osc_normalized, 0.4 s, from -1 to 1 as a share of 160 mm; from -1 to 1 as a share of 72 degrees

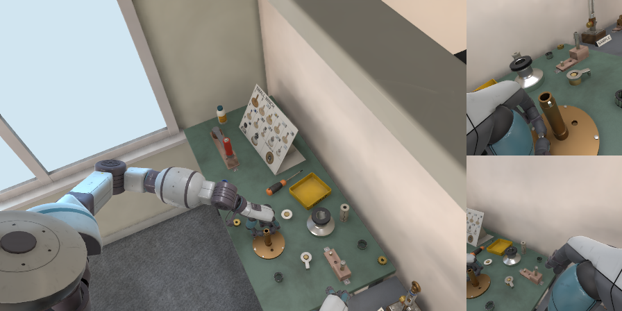R 595 -194 317, -12 46 -88, 97 26 0, 119, tips 21 -14 152, 30 130 154, 6 130 155. L 628 219 25, -5 -20 -98, -97 25 0, 0, tips 24 -44 133, 28 -69 135, 9 -56 79. Camera 399 -511 1438, 15 62 -77, 90 -40 -15

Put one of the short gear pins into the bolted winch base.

[-0.001, -0.001, 0.000, 0.000, 0.000, 0.000, -1.00, 0.000, 0.000, 0.000, 0.000, 0.000, 0.000, 0.000, 0.000, 0.000, 0.002, -0.004, -0.031, -0.035, -0.066, 0.000, 1.00, 0.000, 0.000, 0.000, 0.000, 0.000, 0.000, 0.000, 0.000, 0.000]
